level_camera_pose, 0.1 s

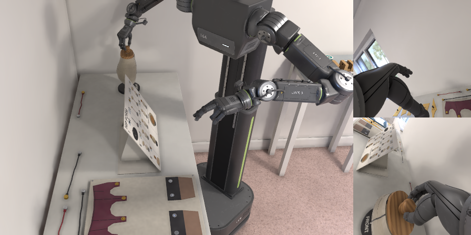R -246 848 1749, 1 100 0, -56 1 -83, 26, tips 11 19 104, 20 58 105, 6 58 105, -8 36 47, -18 35 42. L 119 661 865, -60 79 -11, 67 57 47, 81, tips 13 10 103, 20 -89 104, 5 -89 105, -8 -33 56, -18 -33 50. Base. Camera 1124, 2 60 80, 100 -4 0
R438712687501600500444501417026t500500500i500500500m500500500r500500500l500500500 L530665466440579489567557547081t500500500i500500500m500500500r500500500l500500500 B500500500

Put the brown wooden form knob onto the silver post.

R439712687501600500409501458011t504521494i498488497m499492497r500499500 L530665466440579489567557548081r500500499
